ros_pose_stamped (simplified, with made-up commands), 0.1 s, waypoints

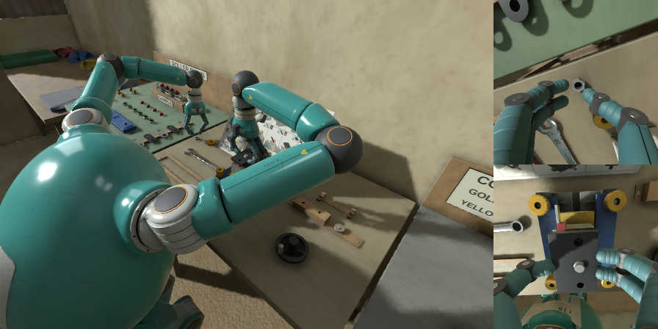R 404 -95 991, 1 -1 -100, 0 -100 1, 44, tips 0 -31 130, 12 29 131, -12 30 131. L 504 310 882, -7 3 -100, 92 -39 -7, 17, tips 0 17 145, 12 -16 147, -12 -16 146. Base. Camera -59 -533 1453, 58 54 -61, 69 -72 2
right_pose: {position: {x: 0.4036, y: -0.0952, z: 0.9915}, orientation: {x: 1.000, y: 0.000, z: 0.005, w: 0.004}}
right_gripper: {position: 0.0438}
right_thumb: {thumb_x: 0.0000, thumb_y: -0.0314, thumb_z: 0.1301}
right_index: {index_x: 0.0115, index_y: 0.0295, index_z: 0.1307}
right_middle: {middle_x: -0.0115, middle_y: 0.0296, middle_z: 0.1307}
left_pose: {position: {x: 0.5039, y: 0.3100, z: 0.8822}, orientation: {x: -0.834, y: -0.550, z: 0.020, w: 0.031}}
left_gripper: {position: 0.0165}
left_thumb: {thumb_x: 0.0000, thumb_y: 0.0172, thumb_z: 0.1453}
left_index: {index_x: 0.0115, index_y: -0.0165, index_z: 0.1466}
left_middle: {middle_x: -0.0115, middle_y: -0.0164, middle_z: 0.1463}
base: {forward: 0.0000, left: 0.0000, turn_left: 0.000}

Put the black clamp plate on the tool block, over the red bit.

right_pose: {position: {x: 0.4035, y: -0.0952, z: 0.9895}, orientation: {x: 1.000, y: -0.002, z: 0.001, w: 0.002}}
right_gripper: {position: 0.0292}
right_thumb: {thumb_x: 0.0000, thumb_y: -0.0152, thumb_z: 0.1236}
right_index: {index_x: 0.0115, index_y: 0.0158, index_z: 0.1256}
right_middle: {middle_x: -0.0115, middle_y: 0.0159, middle_z: 0.1256}
left_pose: {position: {x: 0.5046, y: 0.3107, z: 0.8816}, orientation: {x: -0.835, y: -0.549, z: 0.020, w: 0.031}}
left_gripper: {position: 0.0173}
left_thumb: {thumb_x: 0.0000, thumb_y: 0.0177, thumb_z: 0.1450}
left_index: {index_x: 0.0115, index_y: -0.0152, index_z: 0.1464}
left_middle: {middle_x: -0.0115, middle_y: -0.0173, middle_z: 0.1465}
base: {forward: 0.0003, left: 0.0007, turn_left: 0.000}
